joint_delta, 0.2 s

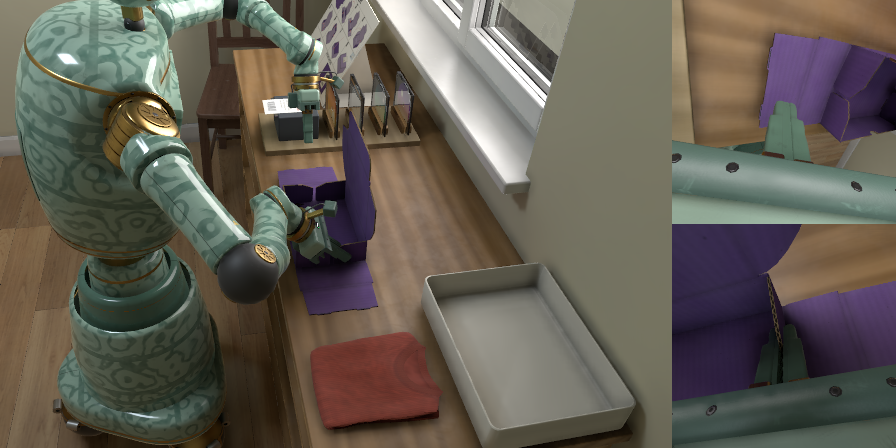R joints 70 65 -98 135 29 -85 122, 466 -261 29, 72 -4 -69, -10 -99 -4, 2. L joints 98 42 -96 109 117 -73 78, 475 95 100, -4 -41 -91, -8 -91 42, 0. Torso joints 234. Base. Camera 143 -1186 931, 24 73 -64, 96 -27 4

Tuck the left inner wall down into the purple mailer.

R476546502482408650522498 L476510492514462523505501 T499 B500500500
